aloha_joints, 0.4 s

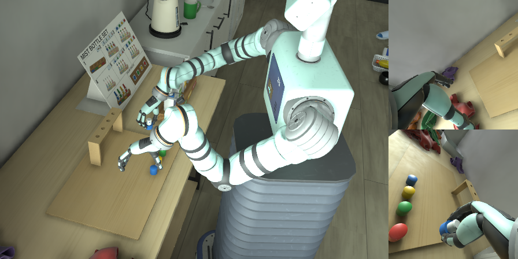R joints 24 48 -37 104 60 -64 30, 460 -211 888, 1 -1 -100, 85 52 0, 22, tips 12 20 104, 20 55 106, 5 55 104. L joints 38 -10 16 125 61 -165 61, 454 214 1104, 0 0 -100, -100 0 0, 81, tips 13 10 103, 18 -89 104, 3 -89 105. Torso joints 346. Base. Camera 391 990 1926, -7 -75 -66, -100 2 7
[0.667, -0.175, 0.282, 2.182, 1.056, -2.876, 1.073, 1.00, 0.013, 0.010, 0.103, 0.018, -0.089, 0.104, 0.003, -0.089, 0.105, 0.420, 0.842, -0.643, 1.820, 1.052, -1.114, 0.525, 0.28, 0.012, 0.020, 0.104, 0.020, 0.055, 0.106, 0.005, 0.055, 0.104, 0.346, 0.000, 0.000, 0.000]

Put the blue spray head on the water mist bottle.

[0.671, -0.178, 0.285, 2.182, 1.056, -2.882, 1.073, 1.00, 0.013, 0.010, 0.103, 0.018, -0.089, 0.104, 0.003, -0.089, 0.105, 0.484, 1.094, -0.622, 1.737, 1.878, -1.155, -0.436, 0.09, 0.014, 0.037, 0.100, 0.018, 0.045, 0.102, 0.005, 0.049, 0.102, 0.345, 0.000, 0.000, 0.000]
